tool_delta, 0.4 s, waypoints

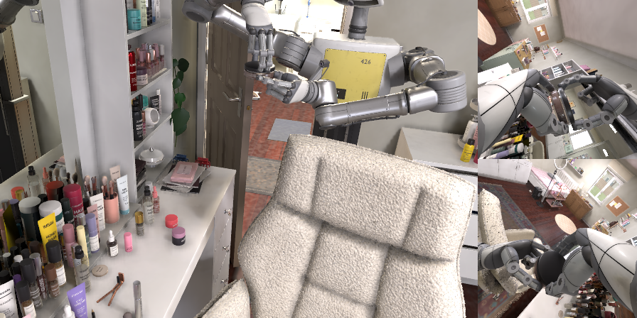R 73 269 1095, 1 100 -1, 17 -1 -99, 74, tips 11 5 134, 26 95 136, 7 96 135, -11 46 60. L 80 297 1097, -94 -34 6, 9 -5 99, 49, tips 12 -8 134, 16 -98 136, 7 -49 67, -12 -47 60. Camera 921, 3 45 89, 100 -6 0

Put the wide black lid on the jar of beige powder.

R501501500499499550485t502539494i498480499m500482497r500500500 L501500500500500500485t502454489i503546493m500501501r500500500
